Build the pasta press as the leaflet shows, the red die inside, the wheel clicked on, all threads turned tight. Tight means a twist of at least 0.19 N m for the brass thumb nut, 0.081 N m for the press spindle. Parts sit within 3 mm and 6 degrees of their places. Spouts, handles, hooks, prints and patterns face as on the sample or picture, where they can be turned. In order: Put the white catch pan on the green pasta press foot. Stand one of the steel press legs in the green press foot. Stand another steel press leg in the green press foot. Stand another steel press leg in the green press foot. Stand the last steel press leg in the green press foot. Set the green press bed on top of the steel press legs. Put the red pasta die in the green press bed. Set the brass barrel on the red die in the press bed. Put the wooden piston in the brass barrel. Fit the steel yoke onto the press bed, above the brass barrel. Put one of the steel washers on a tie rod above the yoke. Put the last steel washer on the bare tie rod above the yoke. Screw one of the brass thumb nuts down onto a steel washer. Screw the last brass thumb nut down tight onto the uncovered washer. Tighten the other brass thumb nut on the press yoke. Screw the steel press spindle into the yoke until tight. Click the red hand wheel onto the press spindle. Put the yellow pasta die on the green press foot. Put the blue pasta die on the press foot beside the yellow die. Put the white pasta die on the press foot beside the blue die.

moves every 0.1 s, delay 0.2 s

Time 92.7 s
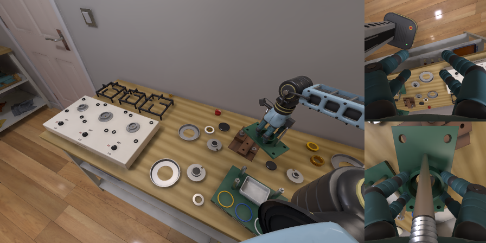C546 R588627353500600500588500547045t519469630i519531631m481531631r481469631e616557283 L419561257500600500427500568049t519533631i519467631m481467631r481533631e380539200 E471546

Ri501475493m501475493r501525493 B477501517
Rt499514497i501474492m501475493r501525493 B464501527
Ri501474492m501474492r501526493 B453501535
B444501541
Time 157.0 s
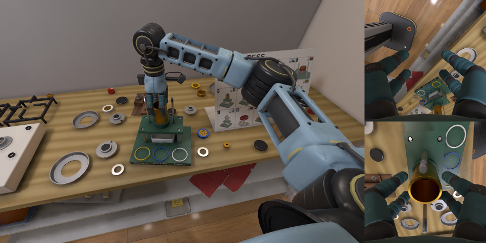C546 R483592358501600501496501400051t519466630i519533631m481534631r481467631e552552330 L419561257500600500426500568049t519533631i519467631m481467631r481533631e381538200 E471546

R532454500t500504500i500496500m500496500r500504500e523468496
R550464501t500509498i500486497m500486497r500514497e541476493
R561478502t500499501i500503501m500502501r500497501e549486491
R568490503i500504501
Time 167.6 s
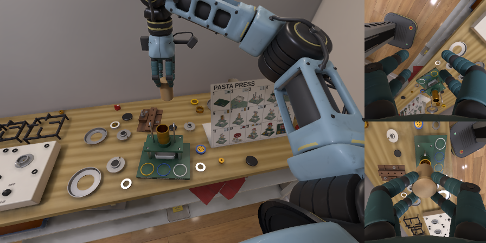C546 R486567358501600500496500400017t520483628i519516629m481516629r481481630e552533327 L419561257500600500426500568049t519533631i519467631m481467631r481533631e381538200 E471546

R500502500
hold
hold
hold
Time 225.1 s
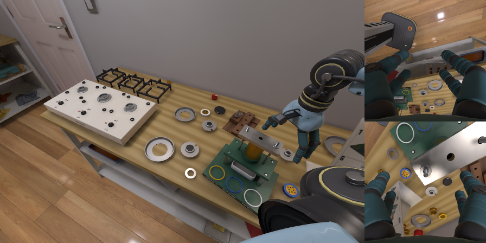C546 R578595323500600500466500594111t519435631i519564631m481564631r481436631e615529256 L419561258500600500426500568049t519533631i519467631m481467631r481533631e380539201 E471546

R510509505500504500500t500512500i500488500m500488500r500512500
R521519510500509500500i500488500m500488500r500512500
R530528515500515500500t500511499i500489499m500489499r500511499
R533531517500519500500t500510499i500490499m500490499r500510499
R535532518501522500500t500511500i500489500m500489500r500511500
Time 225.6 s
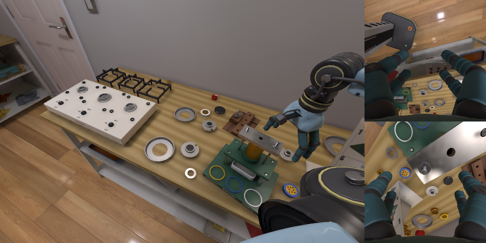C546 R582599325500600500472500596094t519445632i519556632m481556632r481444632e615529258 L419561258500600500426500568049t519533631i519467631m481467631r481533631e380539201 E471546

R535532518501523499500t500512500i500488500m500488500r500512500
R535532517501524499500t500512500i500488500m500488500r500512500
R535532518501523499500t500512500i500488500m500488500r500512500
R536533518501522499500t500512500i500488500m500488500r500512500
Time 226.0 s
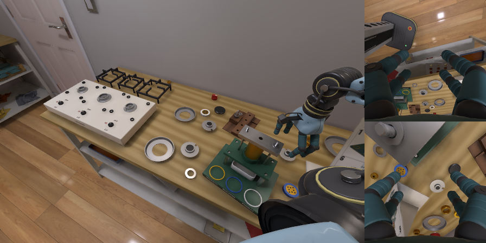C546 R594610331499600500497500600068t519458631i519543631m481544631r481456631e615530263 L419561258500600500426500568049t519533631i519467631m481467631r481533631e380539200 E471546

R535532518501520499500t500512500i500488500m500488500r500512500
R525523512501514500500t500512500i500488500m500488500r500512500
Rt500512500i500488500m500488500r500512500
Rt500512500i500488500m500487500r500513500
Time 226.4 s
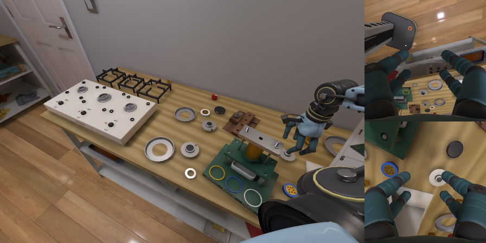C546 R606621337500600500523500597039t519474631i519529631m481530631r481470631e616533270 L419561258500600500426500568049t519533631i519467631m481467631r481533631e380539200 E471546

R500499499t500505500i500488500m500487500r500513500
R500499499500500499500t500505500i500494500m500494500r500506500
R500499499t500504500i500494500m500494500r500506500
Rt500504499i500496498m500496498r500504498
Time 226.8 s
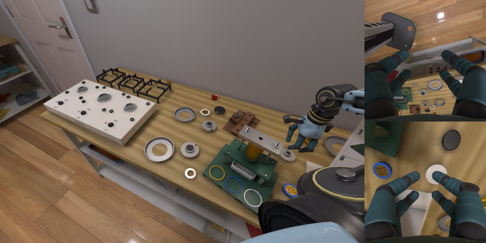C546 R608623338500600500526500597014t519485631i519516631m481515631r481485631e616534270 L419561258500600500426500568049t519533631i519467631m481467631r481533631e380539201 E471546

Rt500502500i500497500m500497500r500503500 B500500501
B504498509
B512494525
B521490543
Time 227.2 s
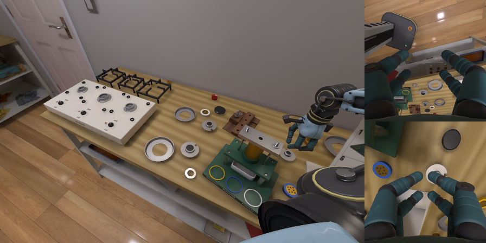C546 R608623338500600500526500597006t519489631i519511631m481511631r481489631e616534271 L419561258500600500427500568049t519533631i519467631m481467631r481533631e380539200 E471546

B527487556
B531486564
B533486567
R499499499 B531487564
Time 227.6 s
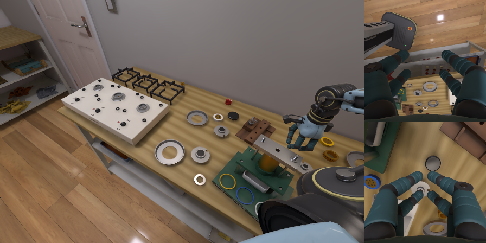C546 R607623338500600500526500597005t519489631i519511631m481511631r481489631e614534275 L418561258500600500426500568049t519533631i519467631m481467631r481533631e380539200 E471546

B527488555
B520491541
B511495524
hold
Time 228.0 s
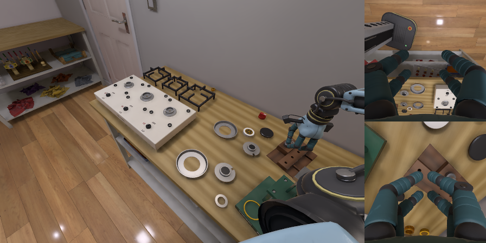C546 R608623338500600500526500597005t519489631i519511631m481511631r481489631e616534271 L419561257500600500426500568049t519533631i519467631m481467631r481533631e380539199 E471546

hold
hold
hold
hold
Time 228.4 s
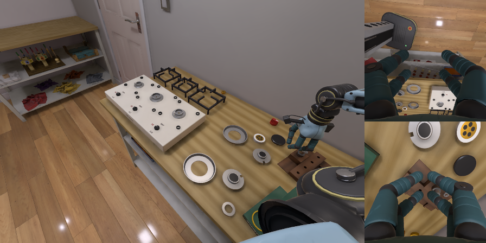C546 R608623338500600500526500597005t519489631i519511631m481511631r481489631e616534270 L419561257500600500426500568049t519533631i519467631m481467631r481533631e380539200 E471546

hold
hold
hold
R514500505501504501500
